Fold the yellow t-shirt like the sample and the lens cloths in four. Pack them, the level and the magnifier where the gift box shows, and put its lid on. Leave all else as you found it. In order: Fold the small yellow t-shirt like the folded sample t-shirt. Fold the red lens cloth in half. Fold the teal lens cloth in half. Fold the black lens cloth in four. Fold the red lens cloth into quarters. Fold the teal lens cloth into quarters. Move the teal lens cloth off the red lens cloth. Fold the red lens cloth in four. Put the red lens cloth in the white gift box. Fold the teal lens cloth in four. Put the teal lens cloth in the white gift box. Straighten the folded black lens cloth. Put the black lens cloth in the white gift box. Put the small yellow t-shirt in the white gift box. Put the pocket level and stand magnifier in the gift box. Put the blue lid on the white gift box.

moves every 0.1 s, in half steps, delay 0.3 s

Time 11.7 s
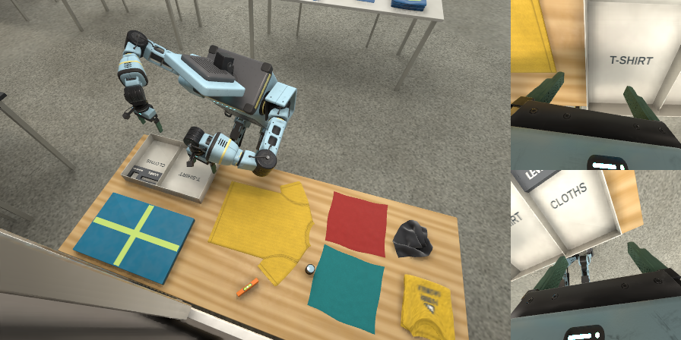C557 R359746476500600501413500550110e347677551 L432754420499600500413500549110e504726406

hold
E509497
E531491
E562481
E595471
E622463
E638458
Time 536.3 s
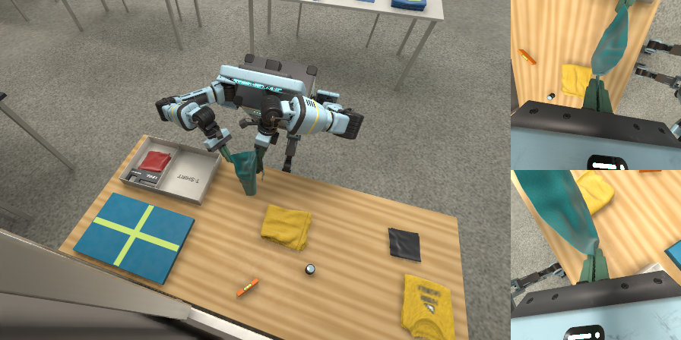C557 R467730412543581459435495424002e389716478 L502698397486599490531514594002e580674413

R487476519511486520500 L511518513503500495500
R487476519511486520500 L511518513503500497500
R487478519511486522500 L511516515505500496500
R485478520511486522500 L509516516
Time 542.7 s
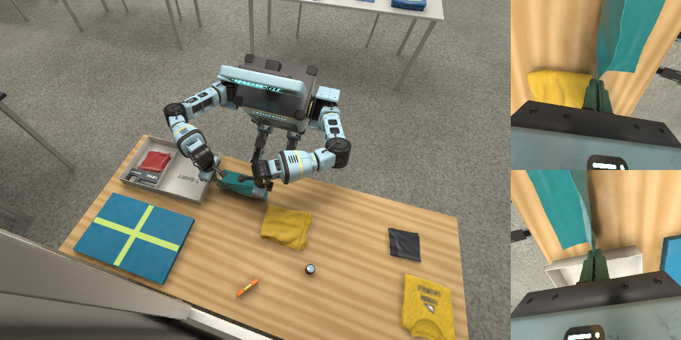C557 R447755401505600509469510406002e403711461 L502754382501600509531491595002e575701400

hold
hold
hold
hold
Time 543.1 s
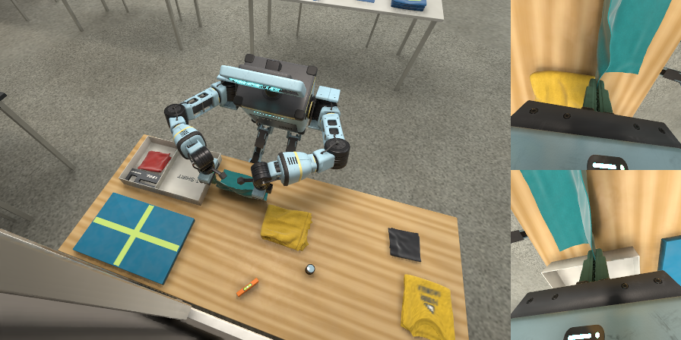C557 R447756399504600508469509405002e404712460 L502755381501600508531492595002e575702400

hold
hold
hold
hold
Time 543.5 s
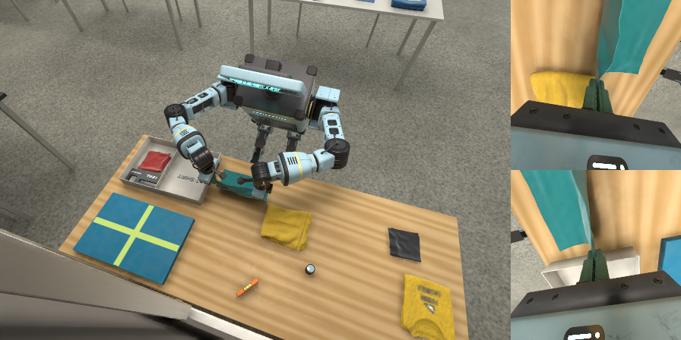C557 R447756399504600508469509405002e404712460 L502755381501600508531492595002e575702400

R503502508498500501500 L503502508498500501500e507492502
R503506516494500502500 L503506516494500502500
R504508526489500504500 L504506524489500504500
R508510531487500504500 L508510531487500504500
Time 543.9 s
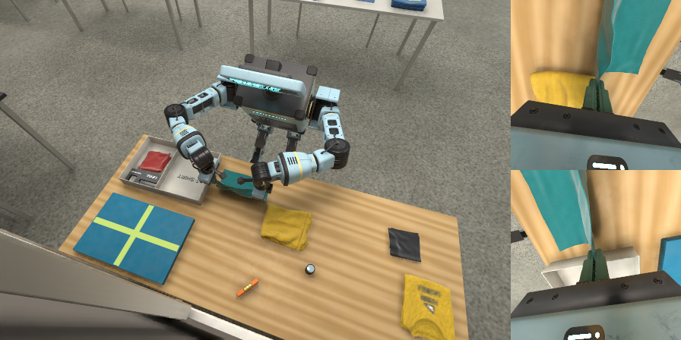C557 R447756400504600507469508405002e403712461 L502755382501600508531492595002e575701400

R509512533487500504500 L509512533485500507500
R508514531487500504500 L508514531487500506500
R506516532487500504500 L506516532487500504500
R506520530489500504500 L504518530489500504500e514490504
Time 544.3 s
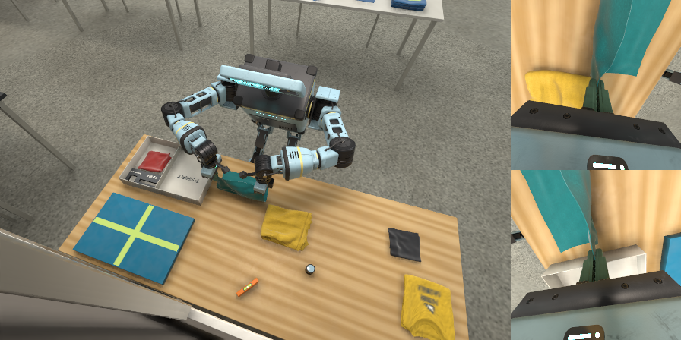C557 R448758405501600499468499405002e399712465 L503757387498600499531501595002e579700400

R506522530489500504500e482500523 L506520530489500504500
R506522530489500504500 L506520530489500504500
R506518530489500504500 L506520530489500504500
R506520530489500504500 L506520530489500504500
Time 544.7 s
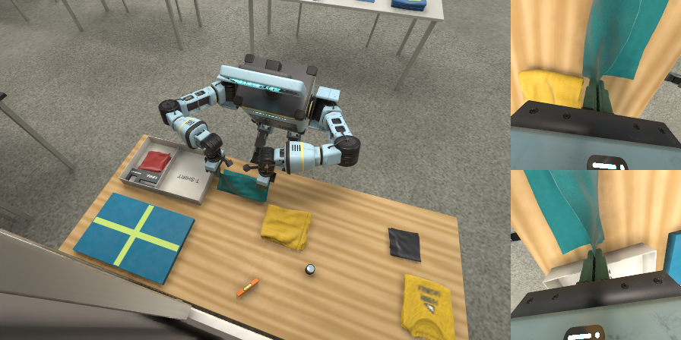C557 R450763413498599488469488406002e394714471 L505761395494599489531513594002e585698401

R507524527489500504500 L505522528489500504500
R504528526489500504500 L504526526489500504500
R504528524489500504500 L504528526487500504500
R504528524489500504500 L504528524487502504500
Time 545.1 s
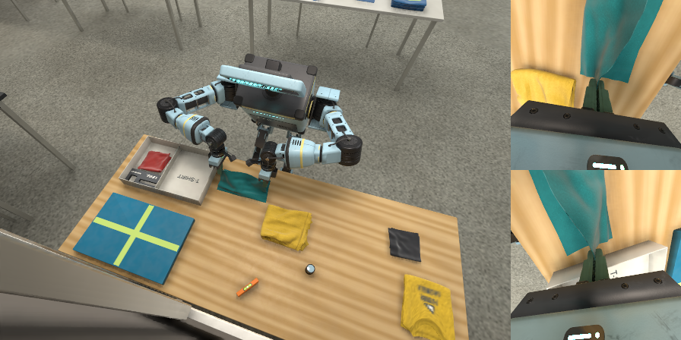C557 R451767419495598480469480407002e391715475 L506765400492598481530521593002e586698401

R504528524489500504500 L504528524489502504500
R506528523487500504500 L504528524489500504500
R505530522487500504500 L505528522487500504500
R504530518487500504500 L506528519487500504500e485502499
